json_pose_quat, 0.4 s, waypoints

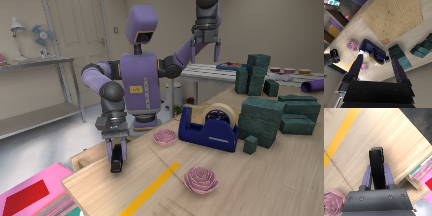R 587 -41 191, 41 3 -91, 9 -100 0, 26. L 378 249 412, 0 0 -100, 0 100 0, 68. Camera 1005 76 498, -93 3 -38, 5 100 -5
{"right": {"position": [0.587, -0.041, 0.191], "rotation": [0.007, -0.976, -0.042, -0.212], "gripper": 0.026}, "left": {"position": [0.378, 0.249, 0.412], "rotation": [0.000, 0.001, -1.000, 0.001], "gripper": 0.068}}

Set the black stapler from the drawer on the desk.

{"right": {"position": [0.592, -0.040, 0.184], "rotation": [0.008, -0.975, -0.040, -0.216], "gripper": 0.000}, "left": {"position": [0.379, 0.249, 0.412]}}
